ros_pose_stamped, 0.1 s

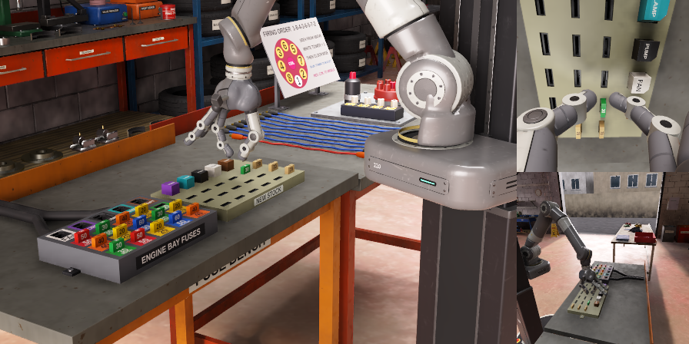R 156 -523 71, 3 -6 -100, 38 -92 7, 15, tips 0 -20 176, 30 118 163, 0 18 178, -30 124 157. Base. Camera 1146 989 563, -55 -78 -29, -82 58 -2
pose: {position: {x: 0.1563, y: -0.5232, z: 0.0706}, orientation: {x: 0.981, y: 0.194, z: 0.008, w: 0.032}}
gripper: {position: 0.0151}
thumb: {thumb_x: 0.0000, thumb_y: -0.0202, thumb_z: 0.1759}
index: {index_x: 0.0303, index_y: 0.1182, index_z: 0.1626}
middle: {middle_x: 0.0000, middle_y: 0.0182, middle_z: 0.1777}
ring: {ring_x: -0.0303, ring_y: 0.1242, ring_z: 0.1571}
base: {forward: 0.0000, left: 0.0000, turn_left: 0.000}

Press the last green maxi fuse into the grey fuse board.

pose: {position: {x: 0.1206, y: -0.5446, z: 0.0584}, orientation: {x: 0.981, y: 0.193, z: 0.007, w: 0.034}}
gripper: {position: 0.0157}
thumb: {thumb_x: 0.0000, thumb_y: -0.0200, thumb_z: 0.1757}
index: {index_x: 0.0303, index_y: 0.1243, index_z: 0.1566}
middle: {middle_x: 0.0000, middle_y: 0.0179, middle_z: 0.1779}
ring: {ring_x: -0.0303, ring_y: 0.1242, ring_z: 0.1574}
